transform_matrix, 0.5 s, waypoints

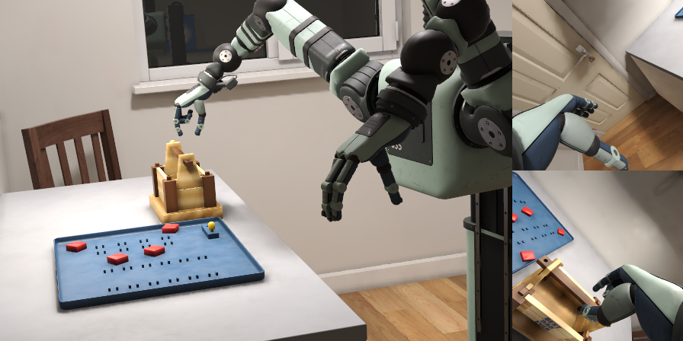R 303 -684 202, 7 -2 -100, 97 -24 7, 17, tips 13 19 104, 13 60 105, 5 37 62, -8 33 55. L 437 351 266, 0 0 -100, -100 0 0, 81, tips 13 10 103, 18 -89 104, 3 -89 105, -11 -90 102. Base. Camera 974 1257 554, -39 -90 -22, -91 41 -7
right matrix: 0.237 0.969 0.071 0.303 0.971 -0.236 -0.023 -0.684 -0.005 0.075 -0.997 0.202; gripper: 0.017; thumb: 0.013 0.019 0.104; index: 0.013 0.060 0.105; middle: 0.005 0.037 0.062; ring: -0.008 0.033 0.055
left matrix: 0.000 -1.000 -0.002 0.437 -1.000 0.000 0.000 0.351 0.000 0.002 -1.000 0.266; gripper: 0.081; thumb: 0.013 0.010 0.103; index: 0.018 -0.089 0.104; middle: 0.003 -0.089 0.105; ring: -0.011 -0.090 0.102
base: 0.000 0.000 0.000

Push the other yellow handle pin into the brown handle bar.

right matrix: 0.193 0.981 0.034 0.356 0.981 -0.193 -0.005 -0.545 0.002 0.034 -0.999 0.168; index: 0.013 0.059 0.105; middle: 0.005 0.036 0.062; ring: -0.008 0.034 0.055
left matrix: 0.000 -1.000 -0.002 0.437 -1.000 0.000 0.000 0.352 0.000 0.002 -1.000 0.266
